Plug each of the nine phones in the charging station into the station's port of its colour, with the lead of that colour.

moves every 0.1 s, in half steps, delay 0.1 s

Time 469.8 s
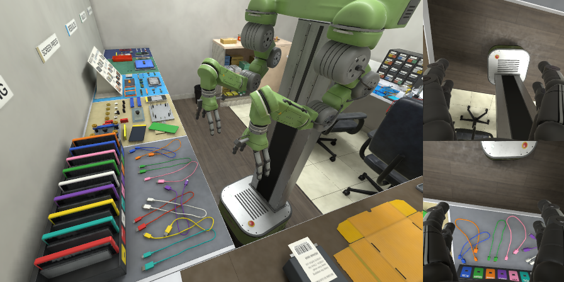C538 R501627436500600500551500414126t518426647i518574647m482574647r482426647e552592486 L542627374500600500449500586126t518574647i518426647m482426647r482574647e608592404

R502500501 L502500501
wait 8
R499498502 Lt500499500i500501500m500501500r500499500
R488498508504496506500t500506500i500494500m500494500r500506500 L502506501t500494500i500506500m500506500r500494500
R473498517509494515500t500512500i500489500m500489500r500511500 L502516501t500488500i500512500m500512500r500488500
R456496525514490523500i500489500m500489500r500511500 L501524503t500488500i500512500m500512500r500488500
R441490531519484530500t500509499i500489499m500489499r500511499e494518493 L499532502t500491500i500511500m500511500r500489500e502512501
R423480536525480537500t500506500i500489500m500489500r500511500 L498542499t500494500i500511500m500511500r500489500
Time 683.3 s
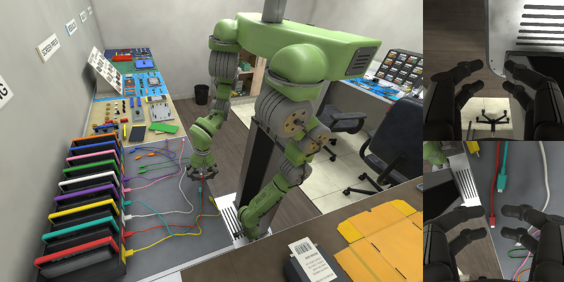C538 R497659382499600504402500482020t518482631i518518631m482518631r482482631e516616451 L566758365525596509465500594030t518523647i518477647m482477647r482523647e585631372

hold
hold
R500514500
R500530502500498500500
R500540502
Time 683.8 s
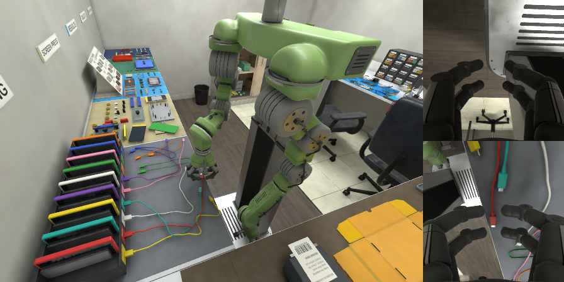C538 R497660382499600504402500482020t518482631i518518631m482518631r482482631e516617451 L566758365525596509465500594030t518523647i518477647m482477647r482523647e585631372

R500542502500498500500
R500534502
R500520500
R500508500
hold
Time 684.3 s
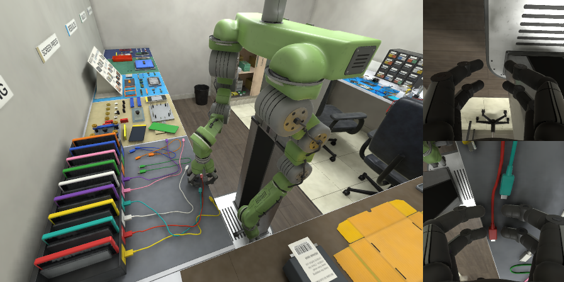C538 R497669382499600504402500481020t518482631i518518631m482518631r482482631e516622452 L566758365525596509465500594030t518523647i518477647m482477647r482523647e585631372

hold
Rt500504500i500495500m500495500r500505500
hold
Rt500504500m500495500r500505500
Rt500503500i500495500m500495500r500505500
Rt500503500i500495500m500498500r500501500
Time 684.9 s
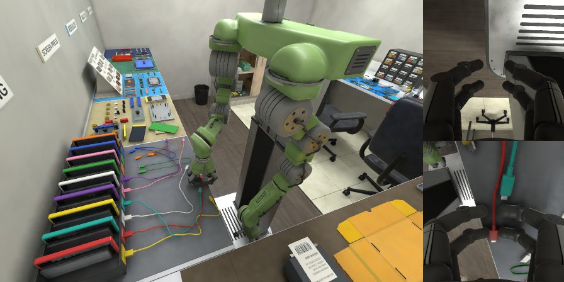C538 R497669382499600504402500481012t518485630i518514630m482514631r482486631e516622452 L566758365525596509465500594030t518523647i518477647m482477647r482523647e585631372

Rt500503500m500500499
Rt500504500i500495500m500500499r500500499
Rt500504500i500495500
Rt500504500
Rt500504500i500495500
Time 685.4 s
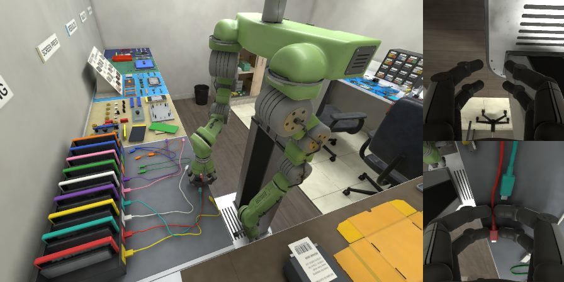C538 R497669382499600504402500481001t518490630i518508630m482514631r482486631e516622452 L566758365525596509465500594030t518523647i518477647m482477647r482523647e585631372

Ri500495500
Rt500504500
Ri500499499
Rt500504497i500493496m500494497r500506497
Rt500510492i500483488m500483491r500517491
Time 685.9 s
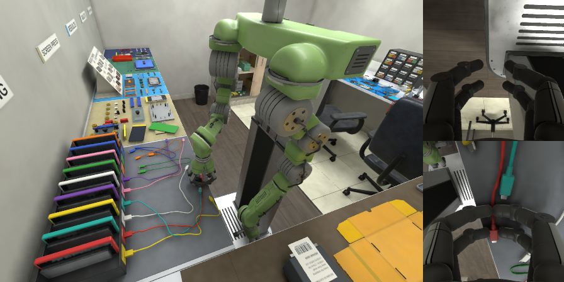C538 R497669382499600504402500481000t518492632i518506632m482514631r482486631e516622452 L566758365525596509465500594030t518523647i518477647m482477647r482523647e585631372

Rt500516487i500474479m500475483r500525483
Rt500517486i500473477m500474481r500526481
hold
Ri500473478
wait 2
R500490500
